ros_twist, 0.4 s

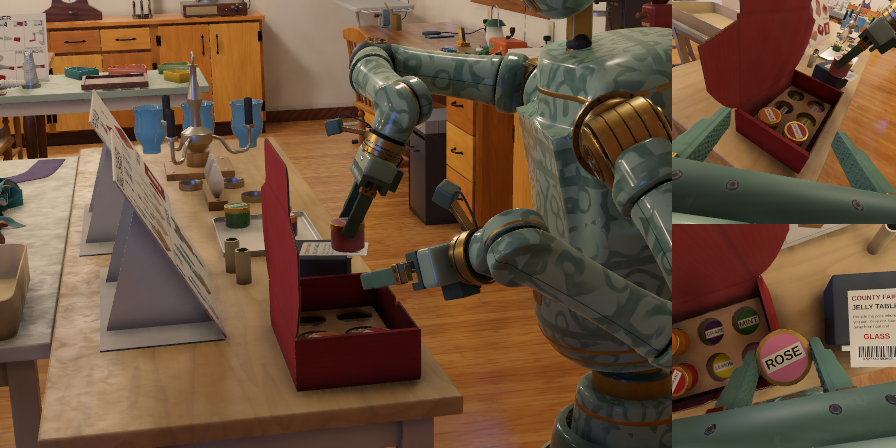R 452 -46 155, 43 3 -90, 8 -100 1, 54. L 391 294 184, 55 -75 -36, -81 -59 -1, 110. Base. Camera 513 1667 630, -2 -96 -27, -100 3 -3

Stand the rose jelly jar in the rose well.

right_twist: {linear: {x: -0.038, y: 0.138, z: -0.059}, angular: {x: -0.01, y: -0.01, z: 0.16}}
right_gripper: {position: 0.044}
left_twist: {linear: {x: 0.000, y: 0.000, z: 0.000}, angular: {x: 0.00, y: 0.00, z: 0.00}}
left_gripper: {position: 0.110}
cmd_vel: {linear: {x: 0.000, y: 0.000}, angular: {z: 0.000}}
